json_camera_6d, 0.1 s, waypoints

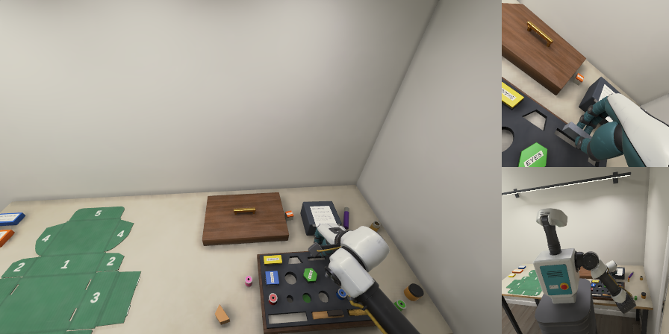R 224 261 650, 0 77 63, -9 -63 77, 6, tips 15 36 125, 24 58 126, 6 57 126, -10 43 56, -22 42 51. Base. Camera 706, 0 -77 -63
{"arm": {"position": [0.224, 0.261, 0.650], "rotation": [-0.996, 0.059, -0.073, -0.094, -0.630, 0.771], "gripper": 0.006, "thumb": [0.015, 0.036, 0.125], "index": [0.024, 0.058, 0.126], "middle": [0.006, 0.057, 0.126], "ring": [-0.010, 0.043, 0.056], "little": [-0.022, 0.042, 0.051]}, "base": [0.000, 0.000, 0.000]}

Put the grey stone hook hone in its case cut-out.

{"arm": {"position": [0.222, 0.281, 0.663], "rotation": [-0.995, 0.063, -0.081, -0.102, -0.624, 0.775], "gripper": 0.000, "thumb": [0.017, 0.050, 0.120], "index": [0.023, 0.052, 0.124], "middle": [0.006, 0.049, 0.123], "ring": [-0.010, 0.043, 0.056], "little": [-0.022, 0.042, 0.051]}, "base": [0.000, 0.000, 0.000]}
